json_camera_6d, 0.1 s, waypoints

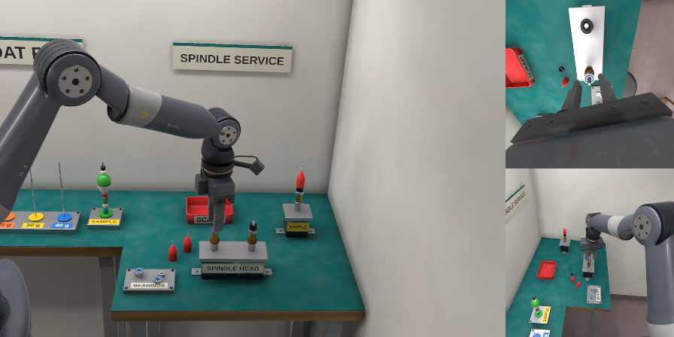R -82 114 1413, -6 88 47, 32 47 -83, 34. Base. Camera 921, 6 -88 -48
{"arm": {"position": [-0.082, 0.114, 1.413], "rotation": [0.947, -0.096, 0.307, 0.315, 0.467, -0.826], "gripper": 0.034}, "base": [0.000, 0.000, 0.000]}

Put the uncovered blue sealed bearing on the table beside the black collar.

{"arm": {"position": [-0.083, 0.128, 1.421], "rotation": [0.944, -0.097, 0.314, 0.322, 0.462, -0.826], "gripper": 0.034}, "base": [0.001, 0.000, 0.001]}
